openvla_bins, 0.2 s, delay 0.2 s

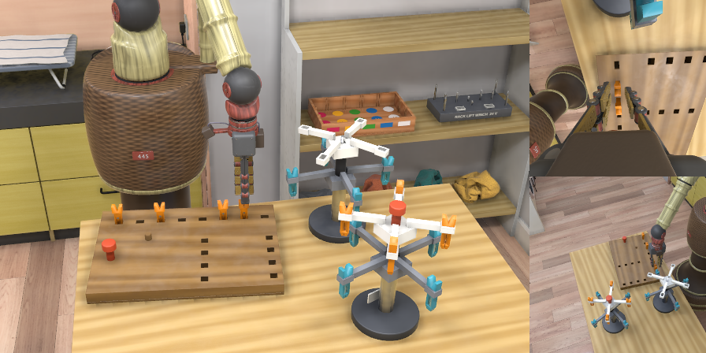R -48 36 1715, 0 84 54, 7 53 -84, 29. Camera 1059, 0 -84 -54

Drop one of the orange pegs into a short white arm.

127 132 131 128 128 128 18
